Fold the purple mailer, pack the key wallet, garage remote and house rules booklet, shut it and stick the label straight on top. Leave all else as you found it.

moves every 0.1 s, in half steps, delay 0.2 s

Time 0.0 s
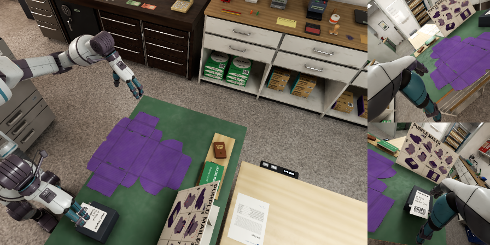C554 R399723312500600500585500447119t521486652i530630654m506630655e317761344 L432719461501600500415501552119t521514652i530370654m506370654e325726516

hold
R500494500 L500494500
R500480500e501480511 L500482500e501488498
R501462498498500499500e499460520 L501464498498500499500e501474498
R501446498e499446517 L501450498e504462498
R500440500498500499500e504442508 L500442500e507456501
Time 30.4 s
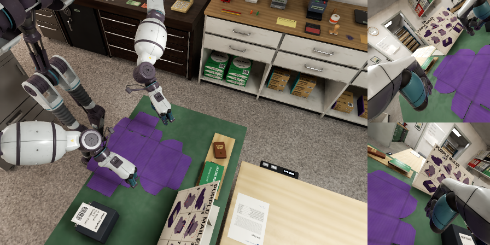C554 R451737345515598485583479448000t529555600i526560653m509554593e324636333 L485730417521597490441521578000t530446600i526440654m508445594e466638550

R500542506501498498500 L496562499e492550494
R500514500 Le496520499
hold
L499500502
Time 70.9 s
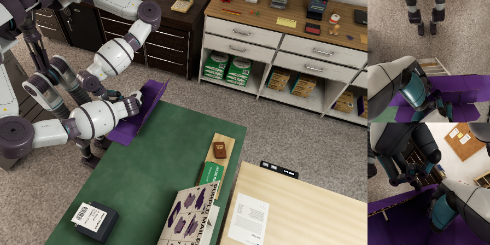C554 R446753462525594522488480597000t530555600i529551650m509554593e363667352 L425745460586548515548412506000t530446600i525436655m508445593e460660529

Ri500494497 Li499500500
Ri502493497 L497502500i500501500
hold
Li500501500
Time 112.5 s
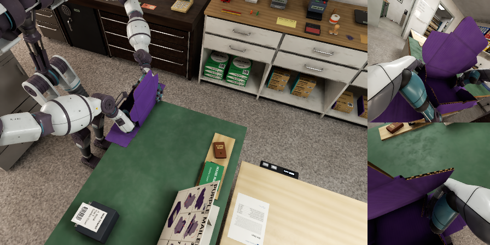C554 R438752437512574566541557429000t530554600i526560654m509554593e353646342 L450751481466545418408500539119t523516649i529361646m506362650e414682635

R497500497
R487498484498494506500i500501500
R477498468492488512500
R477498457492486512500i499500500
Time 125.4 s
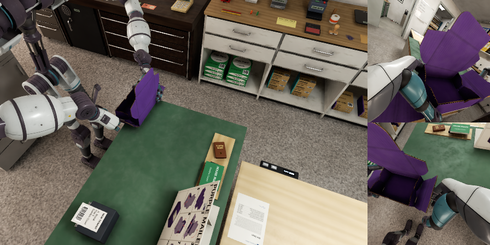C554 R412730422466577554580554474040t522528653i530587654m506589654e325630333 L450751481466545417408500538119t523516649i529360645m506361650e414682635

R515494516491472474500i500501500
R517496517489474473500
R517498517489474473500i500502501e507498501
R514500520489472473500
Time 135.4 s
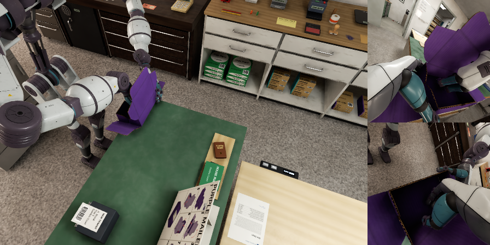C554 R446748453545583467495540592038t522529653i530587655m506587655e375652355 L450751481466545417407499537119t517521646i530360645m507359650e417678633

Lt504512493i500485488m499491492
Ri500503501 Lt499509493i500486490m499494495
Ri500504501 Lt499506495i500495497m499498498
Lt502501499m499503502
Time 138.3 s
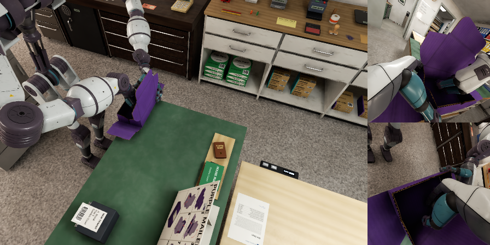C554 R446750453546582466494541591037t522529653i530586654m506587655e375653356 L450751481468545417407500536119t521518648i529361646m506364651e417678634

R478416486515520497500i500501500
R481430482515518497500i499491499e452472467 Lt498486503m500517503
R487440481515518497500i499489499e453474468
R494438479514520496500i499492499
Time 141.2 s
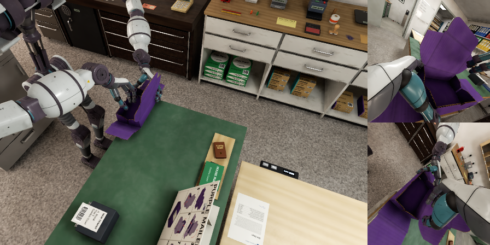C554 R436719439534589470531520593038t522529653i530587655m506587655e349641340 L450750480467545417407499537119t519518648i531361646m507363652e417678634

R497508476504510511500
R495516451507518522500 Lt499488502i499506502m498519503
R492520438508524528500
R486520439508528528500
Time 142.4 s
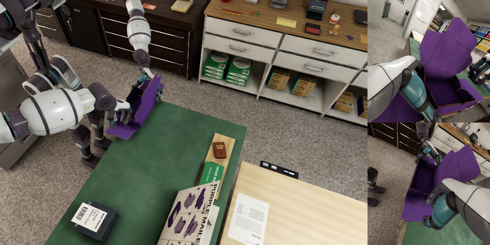C554 R427728415486597478557526578038t522529653i530587655m506587655e336640336 L450750480467545417407499537119t521518648i530362646m506364652e417678634

R481522458512532520500
R481522460513530519500
R483522465514530520500e477502496
R486520467514532517500e481500497
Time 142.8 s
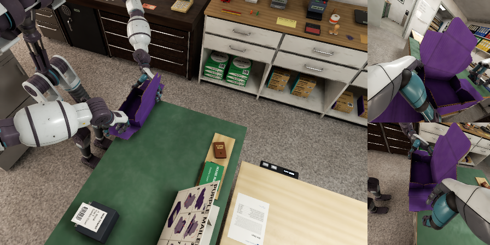C554 R421733405466594494570530565038t522529653i530587655m506587655e329642335 L450750481467545417407499537119t521518648i530362646m506364652e417678634

R486522470514532517500
R486524473515532516500
R488522477517532517500
R488522480518530516500
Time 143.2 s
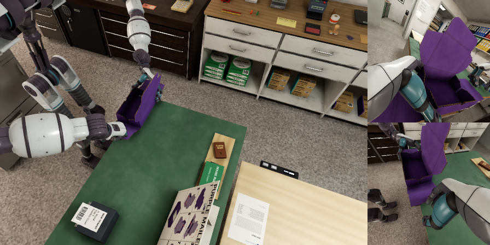C554 R417737399454588512579534551038t522529653i530587655m506587655e325642334 L450750481467545417407499537119t521518648i530362646m506364652e417678634

R489522482517530514500
R489522485517532514500
R492522491518532513500 Lt500487503i500504502m499518503
R494522492519532511500
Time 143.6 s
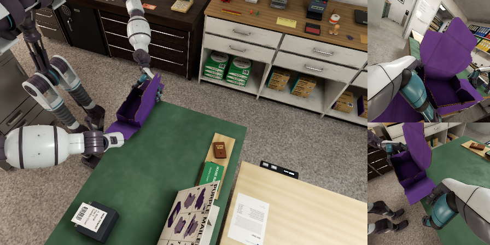C554 R414741396449579534585538537038t522529653i530587655m506587655e320645334 L450750481467545417407499537119t521518648i530362646m506364652e417678634

R493520496519530511500
R493518499519528511500
R496512502513520506500
hold
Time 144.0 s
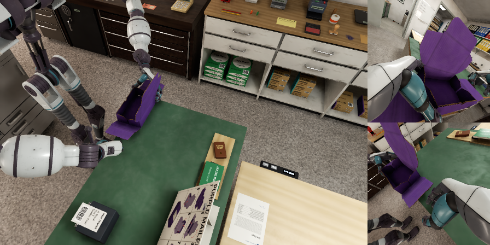C554 R413744395452570553588541525038t522529653i530587655m506587655e316648334 L450750481467545417407499537119t522518648i530361646m506364652e417678634

hold
hold
R504504511509508502500e503500500
R509508521517518504500 Lt497487503
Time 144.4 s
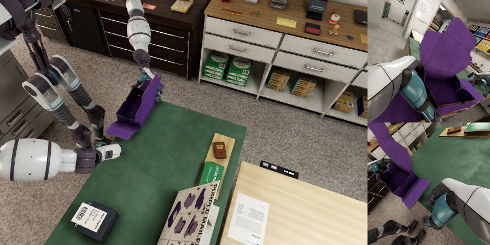C554 R412746396456564563588543518038t522529653i530587655m506587655e314649334 L450750481467545417407499537119t522518648i530361646m506364652e417678634

R512510526520524504500
R511508527520526504500
R509508529520524504500
R509502529520522504500
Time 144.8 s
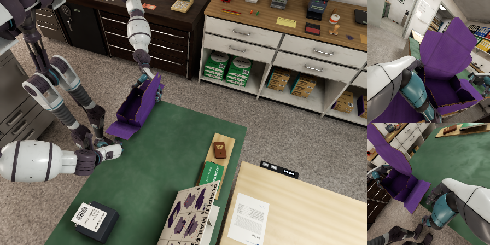C554 R414747400462556573589544513038t522529653i530587655m506587655e314651334 L450750481467545417407500537119t522518648i530361646m506364652e417678634

R512474529515510494500
R514446530510496485500
R516440534504484477500
R516452540501478474500
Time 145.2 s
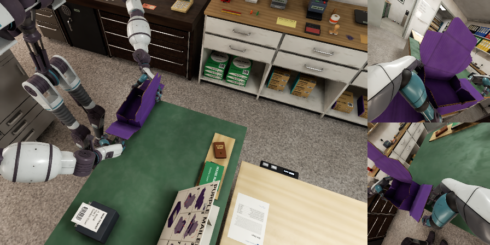C554 R417745406471546584590543507038t522529653i530587655m506587655e312654335 L450750480467545417407499537119t522518648i530361646m506364652e417678634

R519466540498478472500e520502501
R517474535496478471500
R517482530495480469500
R512490526495482469500
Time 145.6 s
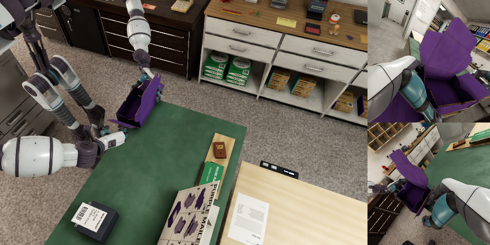C554 R420735414469550581594527520038t522529653i530587655m506587655e313654335 L450750481467545417407499537119t521518648i530361646m506364652e417678634

R511494525495482469500
R511494525493482468500
R512496526493484468500
R512498523493486468500
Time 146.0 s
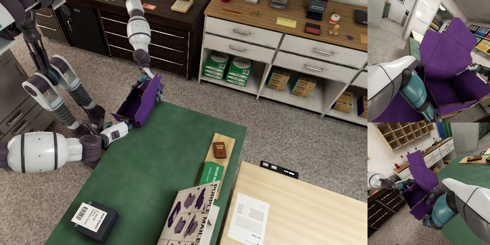C554 R423733419471561574594506532038t522529653i530587654m506587655e316656336 L450750481467545417407500537119t521518648i530361646m506364652e417678634

R510500522493486468500
R510500519495486469500e505512504
R507500514497492479500
hold
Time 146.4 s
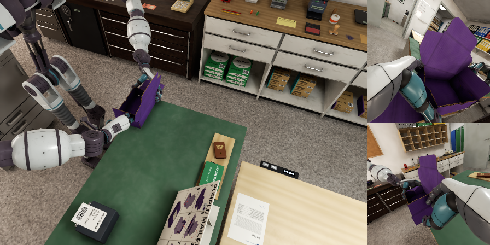C554 R425733424478571567589487543038t522529653i530586654m506587655e316660337 L450750481467545417407500537119t521518648i530361646m506364652e417678634

R499500502
Ri500502501
R502500501500498500500
R508502512495490490500
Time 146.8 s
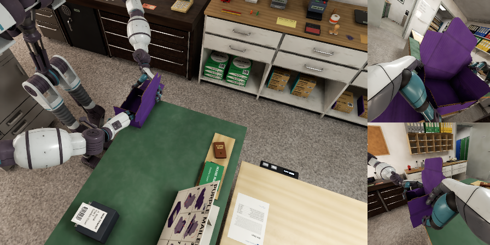C554 R426733425483573566586479546037t522529653i530586654m506587655e317661337 L450750481467545417407500537119t521518648i530361646m506364652e417678634

R512504523488480480500
R515504531488476474500
R515504531489476473500
R512508526488478471500i500502500
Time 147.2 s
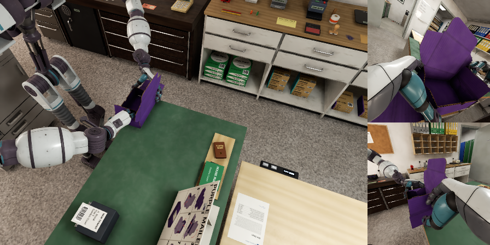C554 R427733427484577562581475553038t522529653i530587655m506587655e319662338 L450750481467545417407500537119t521518648i530361646m506364652e417678634

R510510519486482470500
R507510516486484470500
R507512516486486470500i500503500e503506503
R507518516485490469500m500504501e499504502
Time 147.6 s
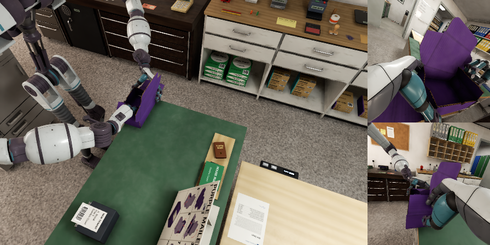C554 R430734432492585553565465567036t522529653i530585655m506585654e323666339 L450750481467545417407500537119t521518648i530361646m506364652e417678634

R506524515482494469500i500503500m500505502e494506500
R501532514478498471500i500501500m500507502e494500498
R501534511474500478500i500499500m500507503
R502528510474496494500i500498500m500508503
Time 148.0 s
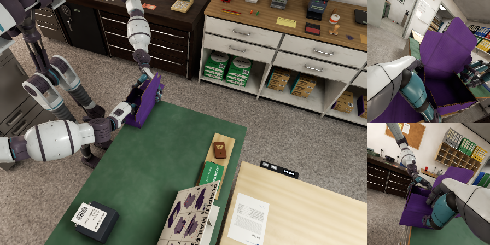C554 R432737435508590543551459576036t522529653i530588655m506583653e323667340 L450750481467545417407500537119t521518648i530361646m506364652e417678634

R506522508474488506500
R509518505471484515500m500502502
R510516503472484518500m499499501
R507514504470486517500m499498501
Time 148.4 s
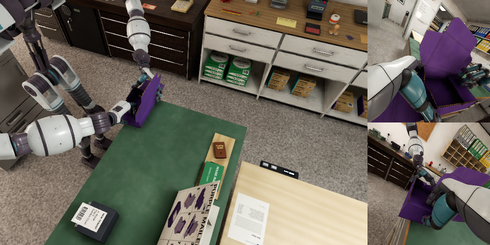C554 R433742436515595527545469584040t522529653i530587655m506591655e327663339 L450750481467545417407500537119t520518648i530360646m506363652e417678634

R507516504470486514500m500496500 Lt500486503i500504502
R506514502470488514500m500496499e571474515
R506514502470492514500m500496499
R504508501479496509500i500499500m500496499
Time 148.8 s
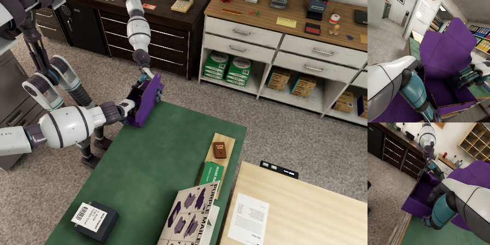C554 R434745436504600508537491592040t522529653i530587655m505591656e341659341 L450750481467545417407500537119t520519648i530360646m506364652e417678634

hold
Rm500497499
hold
R498502499t500501500
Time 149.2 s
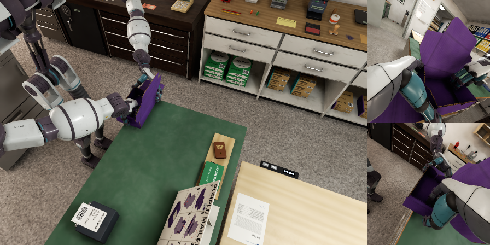C554 R435747436497600494534507594038t522529653i530587655m505588655e350656343 L450750481467545417407500537119t522518648i530359646m506364652e417678634

R497512500501500498500t500504500
R494522500m501499499
R493524499503500500500t500504500
R497516497t500503500
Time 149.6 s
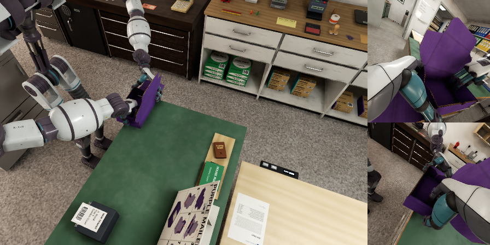C554 R434748436498600494534506594037t522530653i530587655m505587655e350656343 L450750480467545417407500537119t522518648i530359646m506364652e417678633

R500508497t500503500m500501500
R500506497t499503500
R500504497t499503500
hold
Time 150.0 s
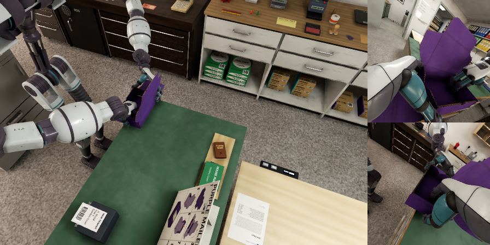C554 R434751436498600495534505594032t522534653i530587655m506587654e349658343 L450750480467545417407500537119t522518648i530359646m506363652e417678634

R500502497t500503500
R500502497
R498502496t500503500
hold
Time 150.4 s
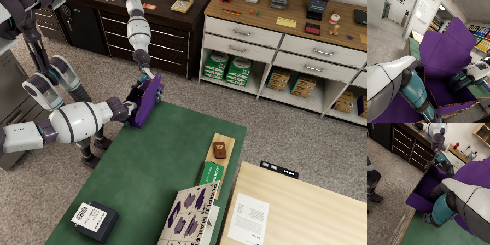C554 R433751436498600495534505594030t521537653i530587655m506588654e348658343 L450750480467545417407500537119t522518648i530359646m506364652e417678633

Rt500502500
R501500498t500502500
Rt500502500
Rt500502500
Rt500502500
